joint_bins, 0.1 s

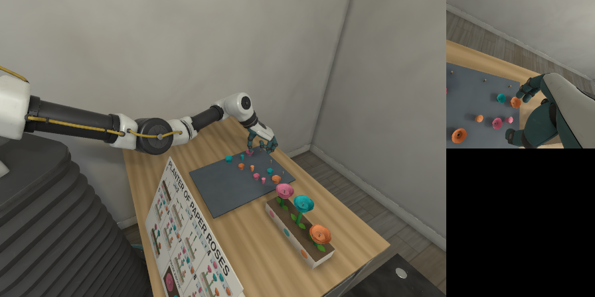R joints 41 27 42 -7 -69 52, 524 -578 153, -10 6 -99, 39 -92 -10, 55, tips 15 12 124, 24 82 125, 7 82 125, -10 41 66, -22 39 59. Torso joints 449. Base. Camera -125 -694 697, 71 30 -63, 35 -93 -5

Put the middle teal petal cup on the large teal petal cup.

130 120 127 121 127 129 146 128 128 128 128 128 128 128 128 128 128 128 128 128 128 128 128 128 128 128
